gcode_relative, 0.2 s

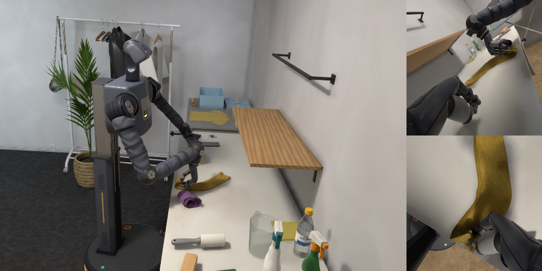R 335 -57 132, -74 -14 -66, 65 12 -75, 0, tips 17 42 124, 21 55 125, 5 51 127, -13 48 122, -28 50 109. L 350 240 156, 26 -29 -92, -63 68 -39, 0, tips 10 -43 120, 21 -48 125, 3 -51 126, -13 -51 122, -27 -53 109. Base. Camera 683 -1699 1042, -14 93 -35, 98 17 6

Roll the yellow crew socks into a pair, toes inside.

T1 G91 G1 X1.9 Y0.5 Z1.0 A0.9 B-5.1 C-0.1 S1.3
T1 M100 (thumb) -3.1 -25.1 10.5
T1 M100 (index) 0.4 13.6 5.2
T1 M100 (middle) -0.7 12.7 3.1
T1 M100 (ring) 0.0 5.4 -0.1
T1 M100 (little) 0.6 3.8 -0.1
